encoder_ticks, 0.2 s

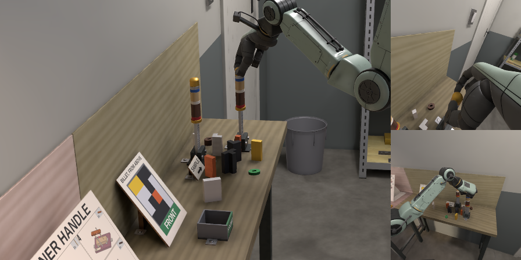R joints 56 8 114 -11 -81 47, 393 -470 229, 37 -6 -93, -14 -99 1, 12, tips 26 34 129, 26 75 132, 8 54 76, -13 52 67. Torso joints 767. Camera 732 1298 748, -11 -93 -36, -99 13 -5
2681,2139,3350,1924,1124,2584,12,26,34,129,26,75,132,8,54,76,-13,52,67,767

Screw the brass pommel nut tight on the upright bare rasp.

2683,2139,3352,1927,1122,2582,17,25,29,130,25,80,131,8,53,78,-13,51,69,767
